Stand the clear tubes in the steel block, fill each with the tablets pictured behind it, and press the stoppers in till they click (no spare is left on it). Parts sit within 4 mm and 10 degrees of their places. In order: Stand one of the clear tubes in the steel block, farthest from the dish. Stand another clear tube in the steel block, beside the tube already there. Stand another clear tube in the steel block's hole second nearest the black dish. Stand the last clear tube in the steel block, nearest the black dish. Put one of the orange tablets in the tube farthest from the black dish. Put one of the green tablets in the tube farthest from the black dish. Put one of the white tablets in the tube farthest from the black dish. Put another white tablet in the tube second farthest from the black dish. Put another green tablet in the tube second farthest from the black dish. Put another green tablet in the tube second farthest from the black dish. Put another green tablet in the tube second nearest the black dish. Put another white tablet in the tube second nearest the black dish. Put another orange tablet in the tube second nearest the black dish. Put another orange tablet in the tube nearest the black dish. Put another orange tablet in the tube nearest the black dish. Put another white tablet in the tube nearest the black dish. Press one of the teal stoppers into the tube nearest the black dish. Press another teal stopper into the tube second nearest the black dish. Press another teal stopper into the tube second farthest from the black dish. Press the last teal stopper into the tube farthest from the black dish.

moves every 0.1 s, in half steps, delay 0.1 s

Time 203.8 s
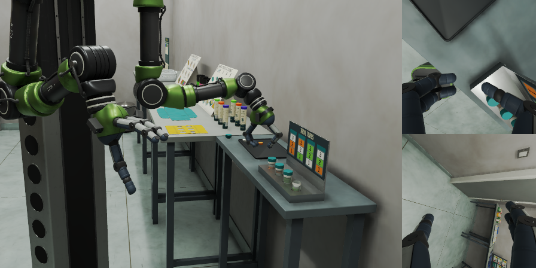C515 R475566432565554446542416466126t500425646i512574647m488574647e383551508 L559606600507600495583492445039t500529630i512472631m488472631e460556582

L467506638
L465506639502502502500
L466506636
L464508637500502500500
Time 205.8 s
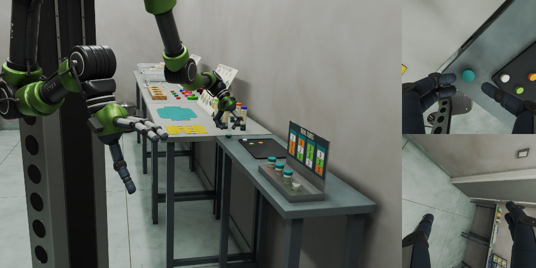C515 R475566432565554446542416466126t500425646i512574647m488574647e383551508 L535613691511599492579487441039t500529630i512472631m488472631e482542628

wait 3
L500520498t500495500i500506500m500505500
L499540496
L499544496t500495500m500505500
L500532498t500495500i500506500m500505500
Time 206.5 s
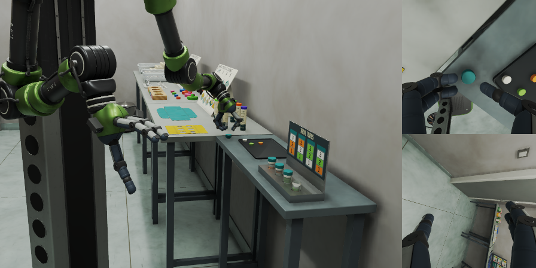C515 R475566432565554446542416466126t500425646i512574647m488574647e383551508 L536618691510599492579487441031t500525630i512476631m488476631e483541630

Lt500495500i500506500m500505500
Lt500495500i500506500m500505500
Lt500495500i500506500m500505500
Lt500495500i500506500m500505500
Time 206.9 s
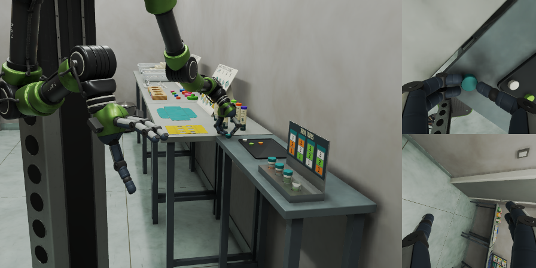C515 R475566432565554446542416466126t500425646i512574647m488574647e383551508 L536621691511599492579487441019t500519630i512482631m488482631e483540630

Lt500501500i500500499m500505500
Lt500498498i500502498m500502498
Lt500492496i500506497m500505497
Lt500489494i500507497m500506496
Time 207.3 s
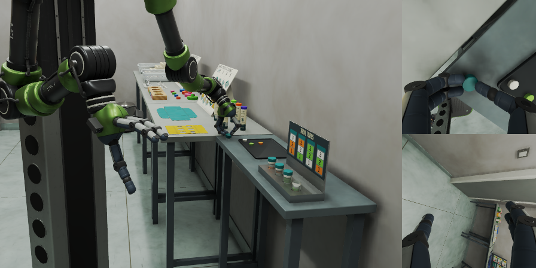C515 R475566432565554446542416466126t500425646i512574647m488574647e383551508 L536621691511599492579487441016t500518629i512485630m488484631e483540630

L500490498t500490495
L499482496
L501474485
L505474468500500502500
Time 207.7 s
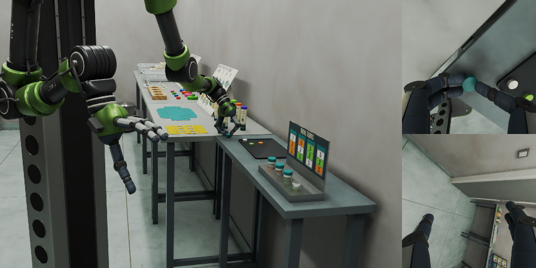C515 R475566432565554446542416466126t500425646i512574647m488574647e383551508 L536619691511599492579487441016t500518629i512484631m488484631e483541629

L514474440
L520478412503500503500
L525480388t500489494i500508496m500507496
L528482373503500503500i500509496m500508496
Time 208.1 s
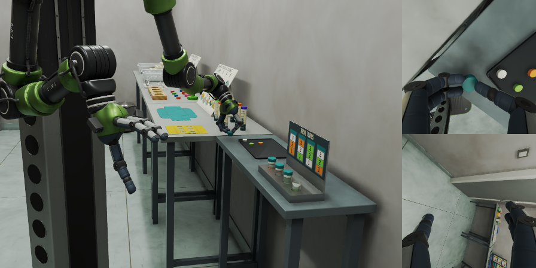C515 R475566432565554446542416466126t500425646i512574647m488574647e383551508 L538615680509599493580489441016t500518629i512484631m488484631e480548616

L531484368t500487492i500510495m500509495
L530484367500500502500
L528484367500500502500
L528482367
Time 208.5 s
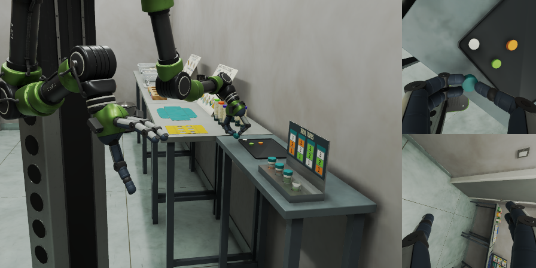C515 R475566432565554446542416466126t500425646i512574647m488574647e383551507 L544612658507600495580491441016t500518629i512484631m488484631e475553600

L528482367
L528480367498502502500
L526480367
L526478367
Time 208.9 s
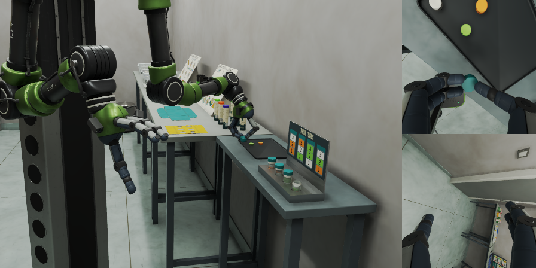C515 R475566432565554446542416466126t500425646i512574647m488574647e383551507 L549609636506600495580493440016t500517629i512484631m488484631e469555588

L526478367
L526478367500500498500
L524478368
L524480368
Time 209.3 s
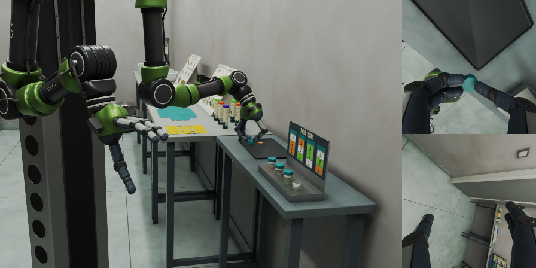C515 R475566432565554446542416466126t500425646i512574647m488574647e383551508 L554606613505600495580493440016t500517629i512484631m488484631e462556582

L525480370
L526482367
L526484367
L526488367
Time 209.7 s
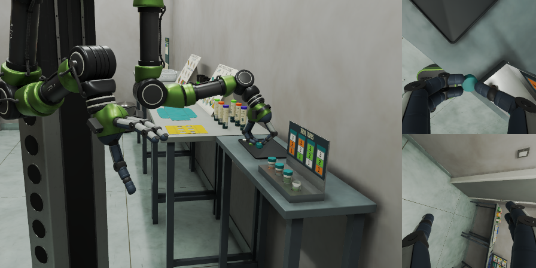C515 R475566432565554446542416466126t500425646i512574647m488574647e383551508 L558603591505600495580493440016t500517629i512484631m488484631e458556582

L526490367498502498500
L526492367
L526496367495502497500
L526498367
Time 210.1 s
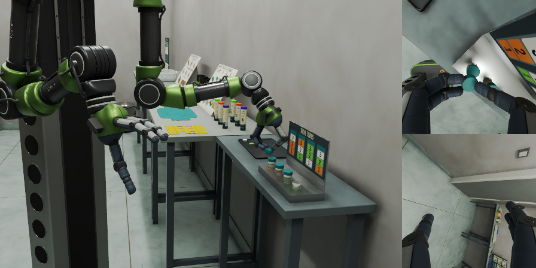C515 R475566432565554446542416466126t500425646i512574647m488574647e383551508 L563601568506600495579493439016t500517629i512484631m488484631e461556583

L526498367497500497500
L526498367497498495500
L524498368
L523500372497498495500
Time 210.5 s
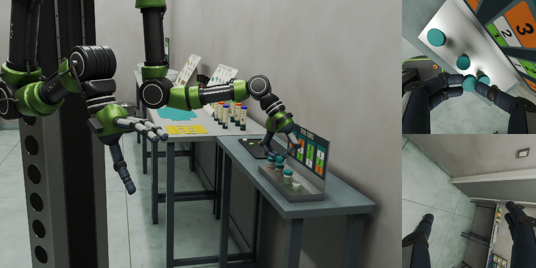C515 R475566432565554446542416466126t500425646i512574647m488574647e383551508 L568601546508600494579490440016t500517629i512484631m488484631e468556582

L520500387
L516502406
L512506432497500497500
L507510456
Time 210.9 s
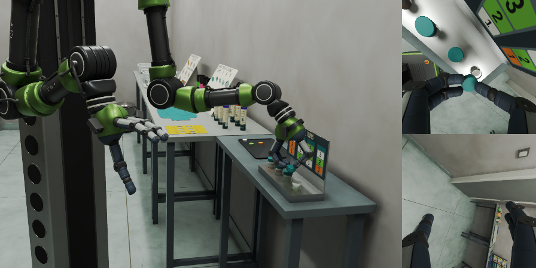C515 R475567432565554446542416466126t500425646i512574647m488574647e383550508 L572602527509599493579488440016t500517629i512484631m488484631e475555577

L501510477
hold
hold
hold
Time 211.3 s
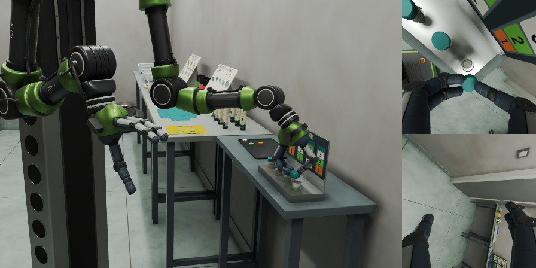C515 R475566432565554446542416466126t500425646i512574647m488574647e383550508 L573603522510599492579487440016t500517629i512484631m488484631e476554576

hold
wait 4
L507506515
L514516526
L517522529500498500500
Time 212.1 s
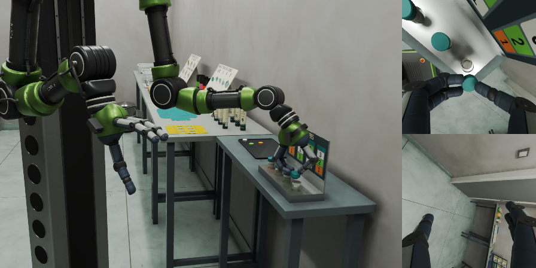C515 R475566432565554446542416466126t500425646i512574647m488574647e383550508 L574604524510599492579487440016t500517629i512484631m488484631e476554577

L513522524
L505518513
L501514506
L498512502t500487493i500511494
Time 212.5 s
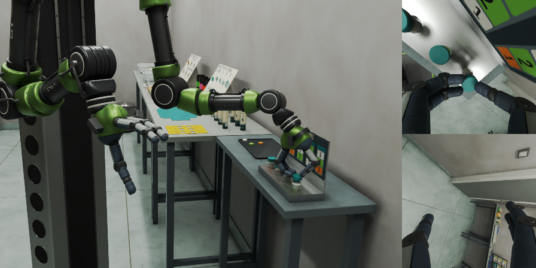C515 R475566432565554446542416466126t500425646i512574647m488574647e383550508 L576608527510599492580487441016t500517629i512484631m488484631e477554577

L498512500
L498516500
L498522500
L497530503
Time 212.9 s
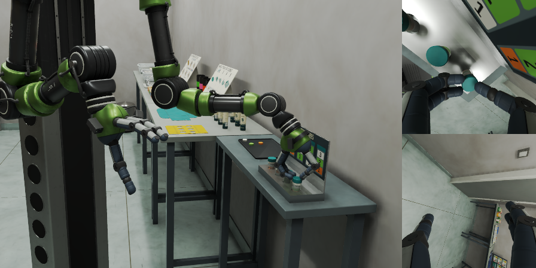C515 R475566432565554446542416466126t500425646i512574647m488574647e383550508 L576610527511599492580486441016t500518629i512485630m488484631e477554577

L497536503
L495536505t500487493i500510496
hold
hold
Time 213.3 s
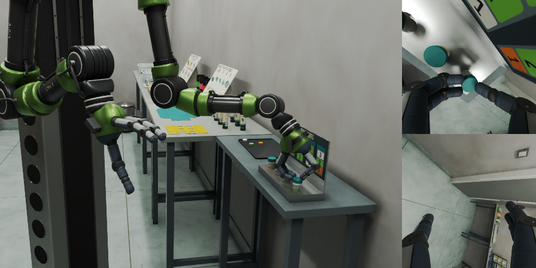C515 R474566432565554446541416466126t500425646i512574647m488574647e383550508 L576610527513599491579485441016t500517628i512484629m488483630e477554577

L497532503
L497520503
L495504503
L495494503
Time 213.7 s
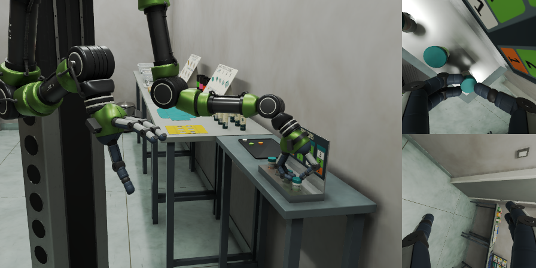C515 R474567432565554446542416466126t500425646i512574647m488574647e383551508 L576610527512599492579486441017t500516627i512483631m488482631e477554577

L495488503
L497488503
hold
hold
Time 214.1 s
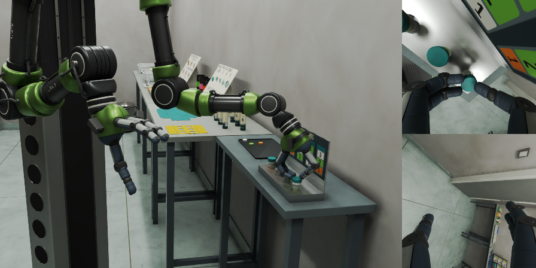C515 R475566432565554446542416466126t500425646i512574647m488574647e383551508 L576609527510599492580487441016t500517629i512484631m488483631e477555577

hold
hold
hold
Lt500487492m500510496
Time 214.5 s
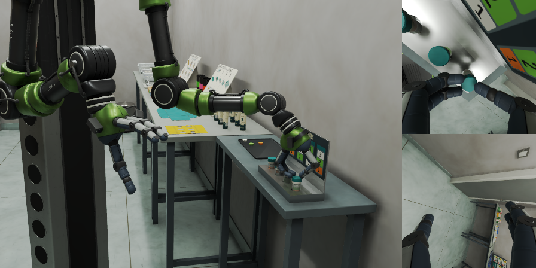C515 R475566432565554446542416466126t500425646i512574647m488574647e383551508 L576609527510599492580487441016t500517629i512484631m488483631e477554577

L498498500
hold
hold
hold
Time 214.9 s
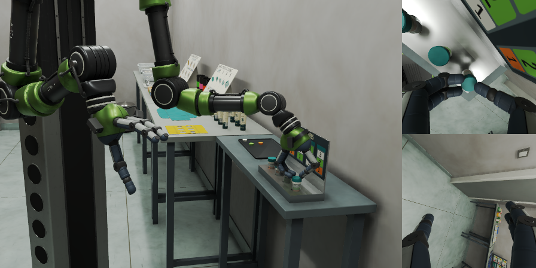C515 R475566432565554446542416466126t500425646i512574647m488574647e383550508 L576609527510599492580487441016t500517629i512484631m488483631e477554577

hold
hold
hold
hold
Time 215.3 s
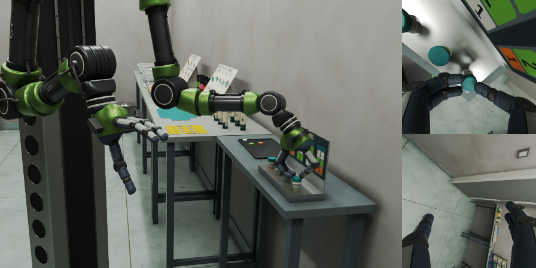C515 R475566432565554446542416466126t500425646i512574647m488574647e383550508 L576609527510599492580487441016t500517629i512484631m488483631e477554577

L498504500
L498510500t500487491i500509496
L498510500
L498508500
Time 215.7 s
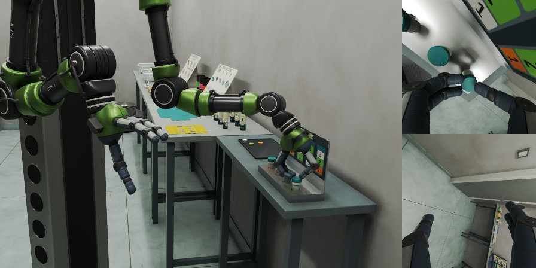C515 R475566432565554446542416466126t500425646i512574647m488574647e383550508 L576609527511599492580487441016t500516628i512484631m488483631e477554577

L498506500
L498504502
hold
hold
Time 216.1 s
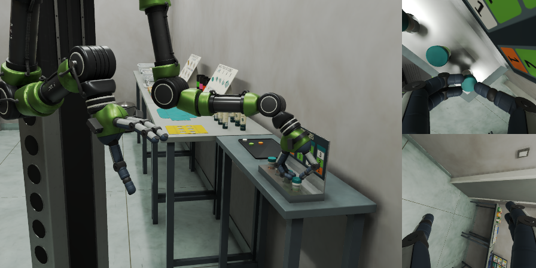C515 R475567432565554446542416466126t500425646i512574647m488574647e383551508 L576610527511599492580487441016t500517628i512484631m488483631e477554577

hold
hold
hold
hold
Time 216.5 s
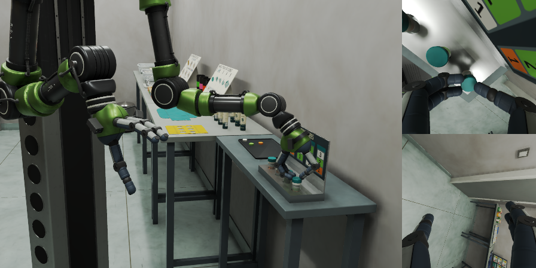C515 R475566432565554446542416466126t500425646i512574647m488574647e383551508 L576610527511599492580487441016t500516628i512484632m488482631e477554577

hold
hold
hold
hold
